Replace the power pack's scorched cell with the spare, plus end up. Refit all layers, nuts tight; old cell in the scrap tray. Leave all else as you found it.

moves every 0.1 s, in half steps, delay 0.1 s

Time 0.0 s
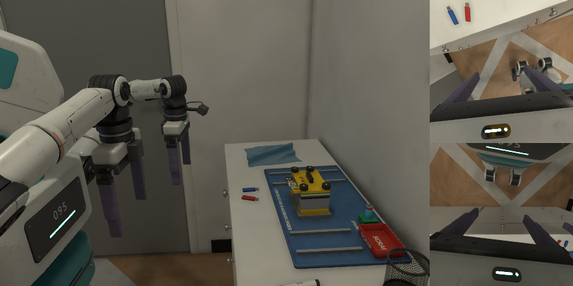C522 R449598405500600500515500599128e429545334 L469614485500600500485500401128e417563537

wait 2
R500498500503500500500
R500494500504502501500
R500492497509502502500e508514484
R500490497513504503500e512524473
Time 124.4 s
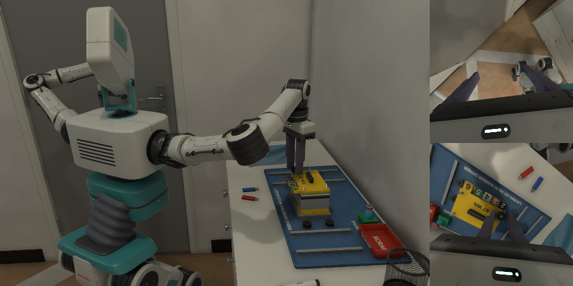C522 R559625500500600500470500595035e516575440 L380614631500600500585500448128e312563603

R500498500500616500500
R500498500500616500500
R500500500500616500500
R500500500500616500500
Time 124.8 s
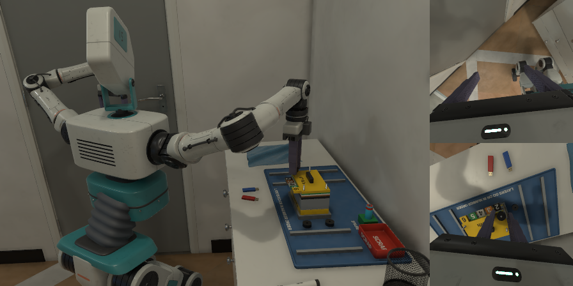C522 R559625500500600500555500583035e512567442 L380614631500600500585500448128e312563603

R500500500501618498500
R500500500501618498500
R500500500502616501500
R500500500502616501500e478452523
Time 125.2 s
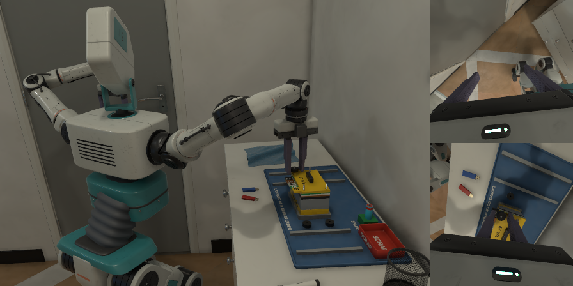C522 R559625500500600500600500508035e508558444 L380614631500600500585500448128e312563603

R500500500500616500500e478456523
R500500500498616499500e488480511
R500500500500616500500e497500500
R500500500501616498500e501504496
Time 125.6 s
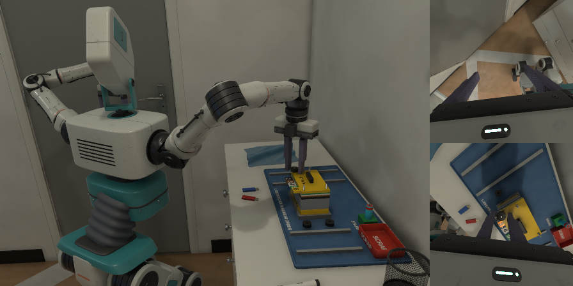C522 R559625500500600500569500427035e504550448 L380615631500600500585500448128e312563603

R500500500500616500500e500502497
R500500500500616500500e501502498
R500500500500616500500e499496502
R500498500500616500500e499496502
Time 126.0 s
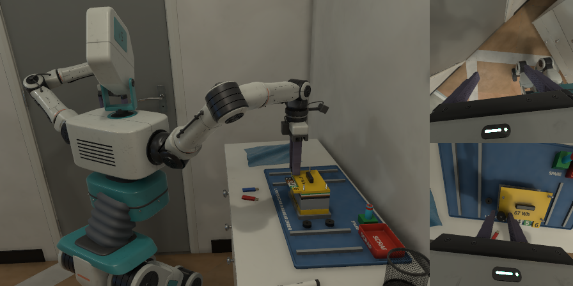C522 R559625500500600500486500401035e504551448 L380614631500600500585500448128e312563603

R500500500500618500500e503504500
R500500500500618500500e502502501
R500500500500612500500e499496504
R500500500500594500500e503502500
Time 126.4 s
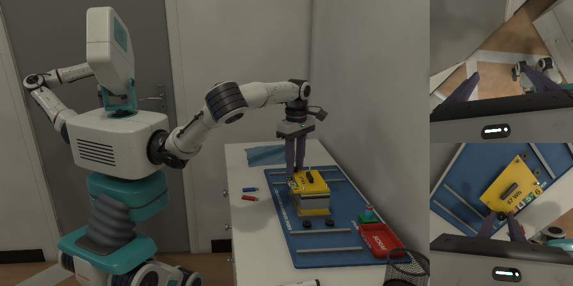C522 R559625500500600500414500449035e504551448 L380615631500600500585500448128e312563603

R500500500500572500483
R500500500500540500500e499496504
hold
hold
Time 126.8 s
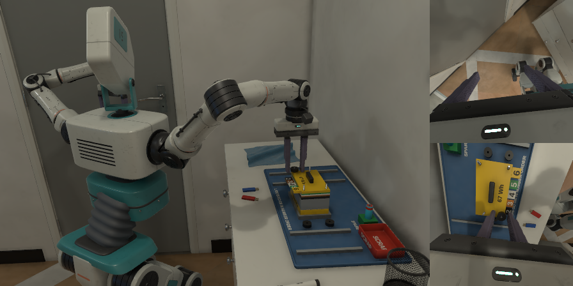C522 R559625500500600500400500502035e504550448 L380614631500600500585500448128e312563603

hold
hold
R500500500500492500494
R500500500500450500500
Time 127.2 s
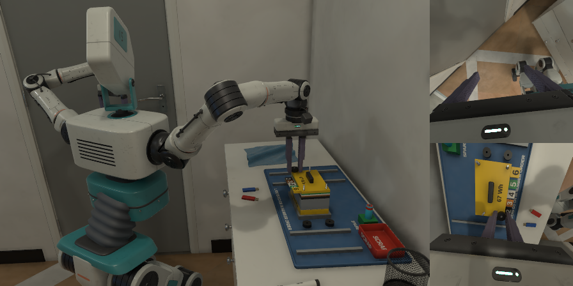C522 R559625500500600500400500501023e504550448 L380614631500600500585500448128e312563603

R500500500500406500500
R500500500500388500500
R500500500500384500500
R500500500500384500500
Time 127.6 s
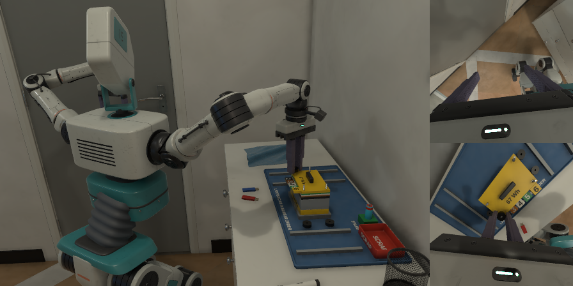C522 R559625500500600500423500436023e507556445 L380614631500600500585500448128e312563603

R500500500500384500500
R500500500500384500500
R500500500500384500500
R500500500500382500500
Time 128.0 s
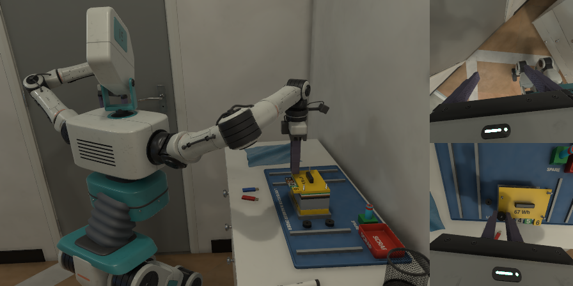C522 R559625500500600500501500400023e511565442 L380614631500600500585500448128e312563603

R500500500500382500500
R500500500500384500500
R500500500500384500500e506510499
R500500500500384500500e497494500
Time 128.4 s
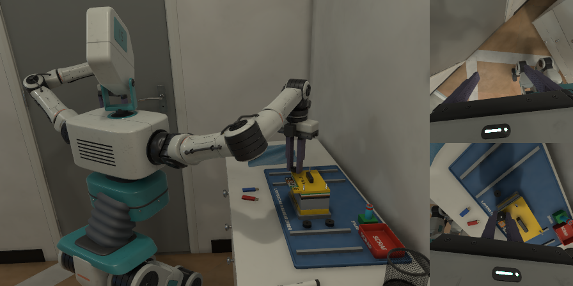C522 R559625500500600500579500439023e515573441 L380614631500600500585500448128e312563603

R500500500500384500500e497496500
R500500500500382500500e500500500
R500500500500382500500e500500500
R501500498500384500500e498500499
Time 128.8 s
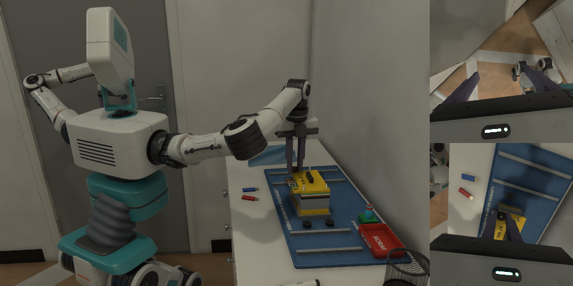C522 R559625500500600500597500524023e515572441 L380614631500600500585500448128e312563603

R501500498500384500500e498500499
R501500498500384500500
R500500500500384500500e498500499
R500500500500382500500e498498499
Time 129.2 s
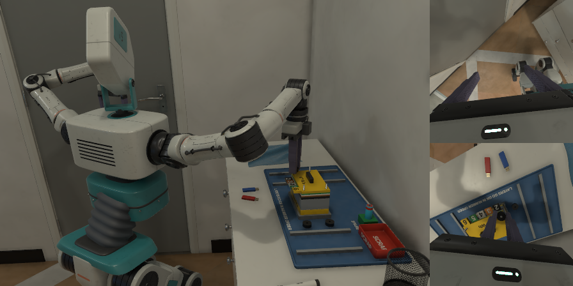C522 R558625500500600500542500591023e515573441 L380614631500600500585500448128e312563603

R500500500500386500511e496494499
R500500500500404500500
R500500500500428500500
R501500498502460501500
